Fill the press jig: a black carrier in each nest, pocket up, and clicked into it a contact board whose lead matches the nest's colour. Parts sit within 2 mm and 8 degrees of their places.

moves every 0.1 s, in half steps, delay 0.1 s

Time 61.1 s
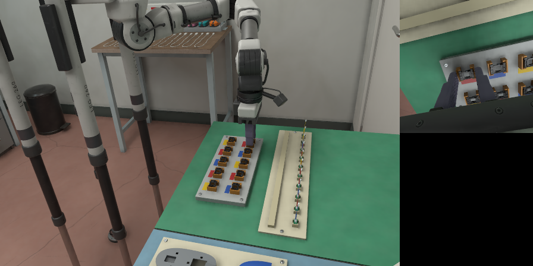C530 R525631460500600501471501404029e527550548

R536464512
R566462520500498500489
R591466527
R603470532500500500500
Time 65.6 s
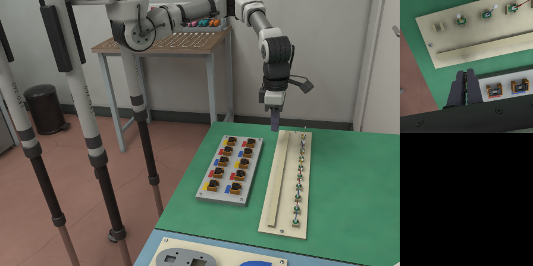C530 R540626467500600501471501404005e524548553

R394500495e502496495
R408504496e504500491
R425504496e506502490
R446504498
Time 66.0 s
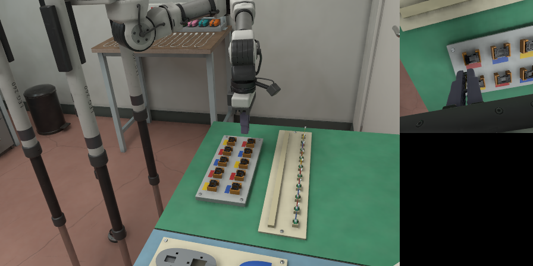C530 R519626465500600501471501404005e524547553

R465502499
R484502500
hold
hold
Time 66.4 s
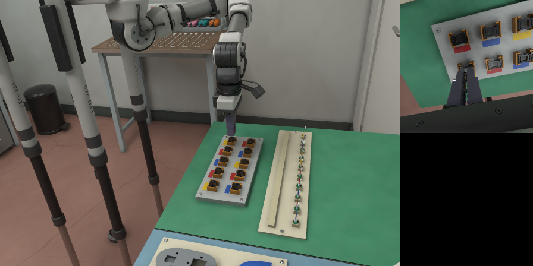C530 R511626465500600501471501404005e525547552

hold
R500508500
R500514500
R500516500
R500516500
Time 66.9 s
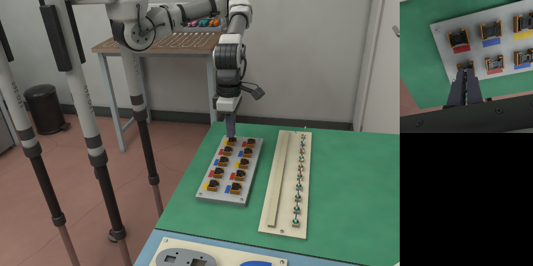C530 R511628465500600501471501404005e525548551

R500516500
R500514500
R500516500
R500520500
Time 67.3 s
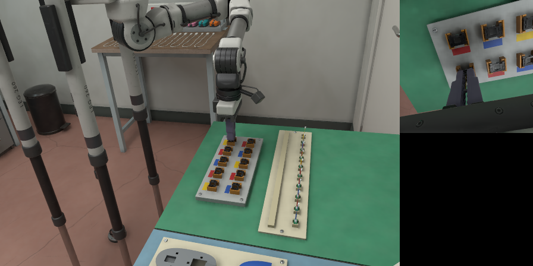C530 R511630465500600501471501404005e525549551

hold
hold
R500510500
R500502500500500500513
hold
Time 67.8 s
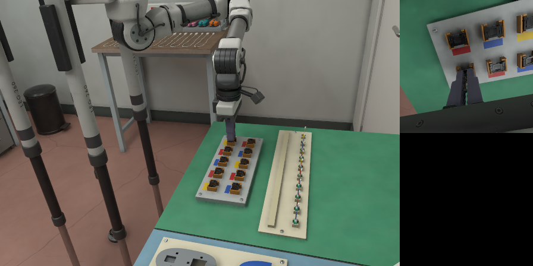C530 R511630465500600501471501404005e525549551

R500500500
hold
hold
hold
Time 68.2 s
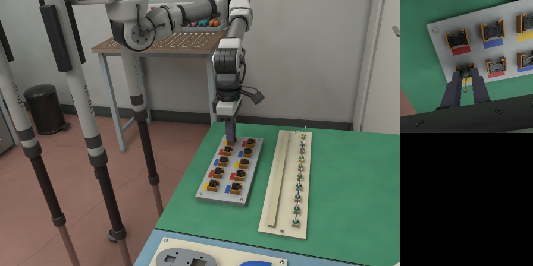C530 R511630465500600501471501404018e525549551

R502498499
R506488499
R513472495
R525448491
R537432484
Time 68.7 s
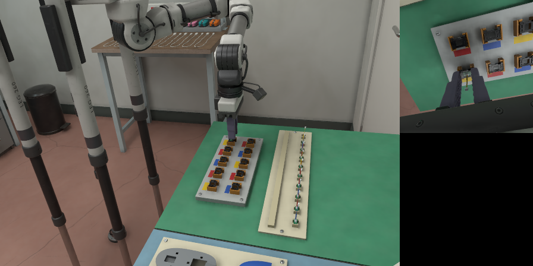C530 R513626464500600501471501404018e525547551

R549440461
R559462437
R564486418
R565500411
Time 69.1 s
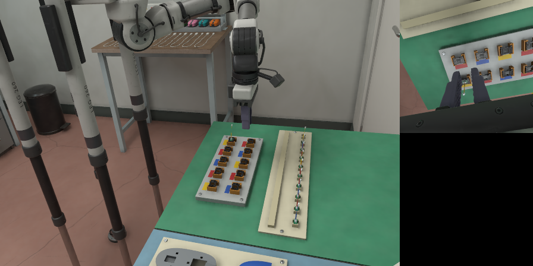C530 R524616455500600501471501404018e527542546

R563506408
R565508407
R564508409
R561510413
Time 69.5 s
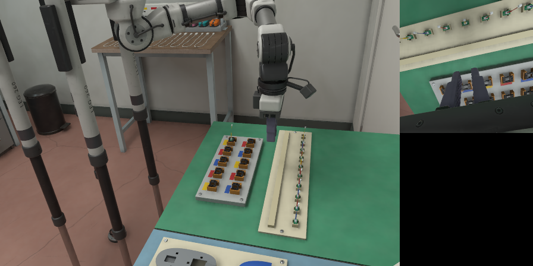C530 R537617437500600501471501404018e533544528

R554508424
R545506436
R532504455
R521504472
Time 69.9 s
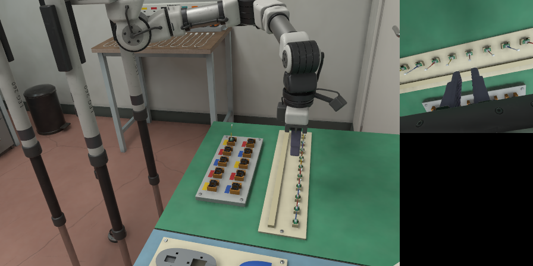C530 R548618423500600501471501404018e535547512

R509502488
hold
hold
hold
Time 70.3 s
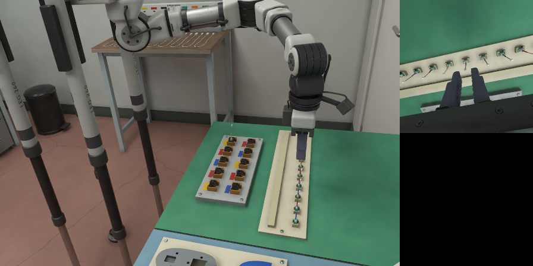C530 R549619420500600501471501404018e535548508

R502508499
R502518499
R501534502
R501544502
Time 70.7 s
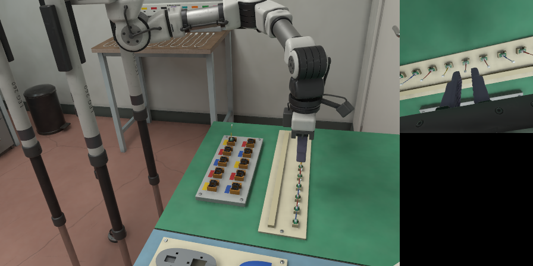C530 R550621420500600501471501404018e535549508

R500546500
R500540500
R500532500
R500526500498500501500
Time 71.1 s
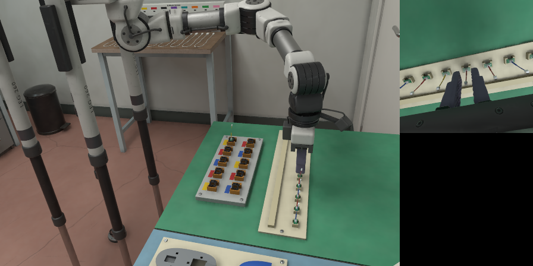C530 R550630421500600501471501404018e535553508

R500518500
R501512502
hold
R500502500
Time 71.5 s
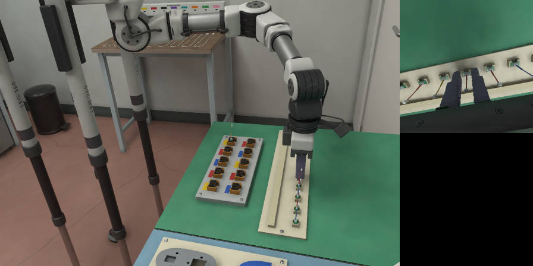C530 R550633421500600500471500404018e535556508

R500500500500500500482
hold
hold
hold
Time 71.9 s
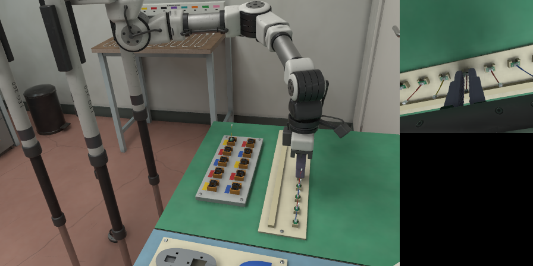C530 R550633421500600500471500404006e535556508

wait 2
R498498501
R496486500
R489474504
R466466517
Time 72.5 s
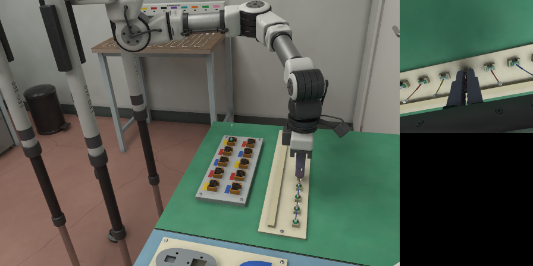C530 R549632421500600500471500404005e535555508

R441466533
R424476552e499484551
R418488566
R417498576
